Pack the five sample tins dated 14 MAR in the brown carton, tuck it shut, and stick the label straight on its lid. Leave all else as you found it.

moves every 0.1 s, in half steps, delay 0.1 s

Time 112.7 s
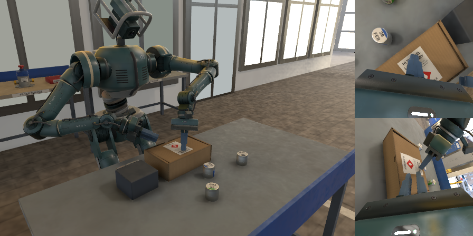C520 R477618504593537497533415458014e353607504 L507627496495591458401500511000e540559584

R438478424503502520500e451392451 L465504536
R441484424500494510500e447376460 L479518522
R446490427497492498540e452384478 L493520510
R455494439494496488540 L498512503
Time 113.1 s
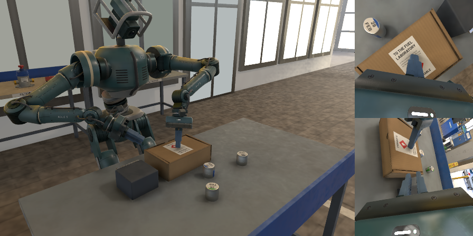C520 R465614489588547497541419457014e342586496 L502628501495591458401500511000e541557586

R469498454492500487540 L498502503
R486500478496500492540 L494490505
R497500493500500497540 L483484517
R500500500 L467490536
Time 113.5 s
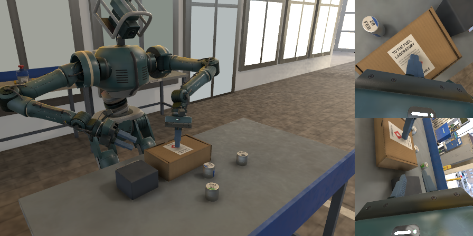C520 R459614481591540496536415461046e337573495 L501627502495591458401500511000e541557586

L463506538
L478518521
L491520509
hold
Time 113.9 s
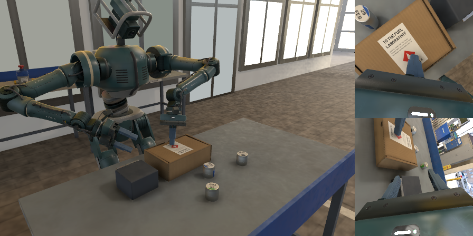C520 R459614481591540496536415461072e337573495 L495628508495591458401500511000e542557587

L504494505502502501500
L514472512502506504500
L532454520500514507540e524470549
L551454536501520513540
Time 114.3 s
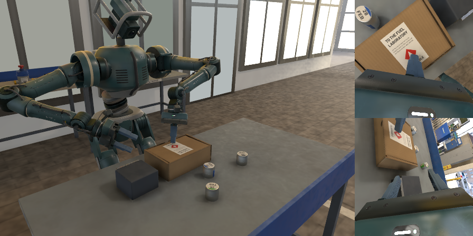C520 R459614481591540496536415461072e337573495 L497624510492591458401498514000e543556589

L565462546501524516540
L571470552501528516540
L571472555497528510540
L570468557492526504540
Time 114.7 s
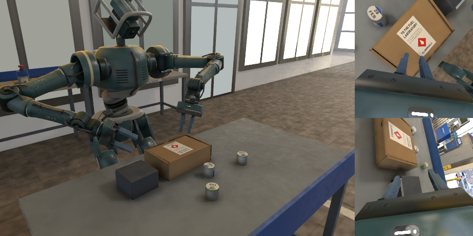C520 R459614481591540496536415461072e337573495 L510617520476589461406488532032e550554607

L570466557487520498540
L570466557486514492540
L565472551487510491540e498492582
L556478542490508490536
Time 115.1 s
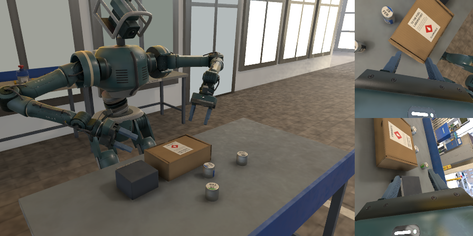C520 R459614481591541496536415461072e337573495 L525609532473586456411494545068e553555627

L536484528493506493500
L517494514497502498500
hold
hold
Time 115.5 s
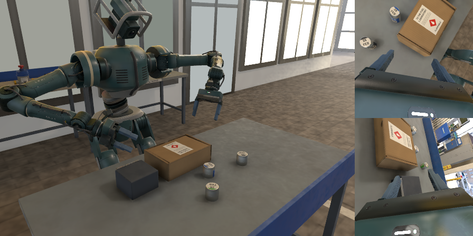C520 R459614481591541496536415461072e337573495 L532607538475585453412500547100e552554637

hold
hold
hold
hold
